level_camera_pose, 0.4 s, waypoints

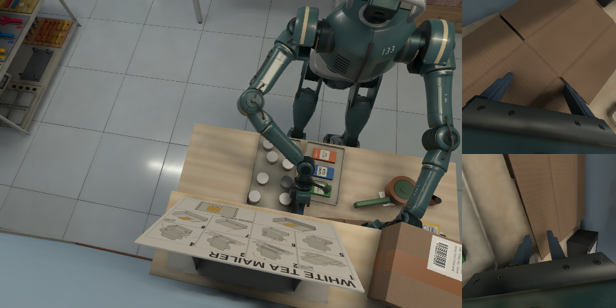R 180 1200 208, -8 71 -70, -7 -70 -71, 32. L 392 1200 84, -51 81 -29, -51 -1 86, 100. Base. Camera 1228, -6 93 36, 100 7 0
R545800302492571430493430429032 L598800271449581471449499586100 B500500500

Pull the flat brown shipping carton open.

R545800301 L598804271449581471450500586100
